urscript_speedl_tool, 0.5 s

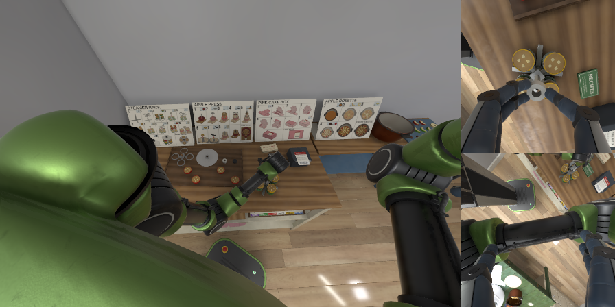R 300 206 17, 0 100 0, 54 0 84, 126, tips 0 -75 146, 12 74 147, -12 74 147. L 220 772 414, 0 100 0, 35 0 94, 21, tips 0 19 145, 12 -19 146, -12 -19 146. Base. Head 33 54. Camera 1706, 0 81 59, 100 0 0

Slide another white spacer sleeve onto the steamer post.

speedl(in_tool([0.000, 0.000, 0.000, 0.00, 0.00, 0.00]), a=5) # right
rq_move(0) # right
set_thumb([0.000, 0.000, 0.000]) # right
set_index([0.000, 0.000, 0.000]) # right
set_middle([0.000, 0.000, 0.000]) # right
speedl(in_tool([0.001, 0.000, 0.075, 0.00, 0.00, 0.00]), a=5) # left
rq_move(243) # left
set_thumb([0.000, 0.000, 0.000]) # left
set_index([0.000, 0.000, 0.000]) # left
set_middle([0.000, 0.000, 0.000]) # left
set_base([0.000, 0.000, 0.000])
set_head([0.00, 0.00])
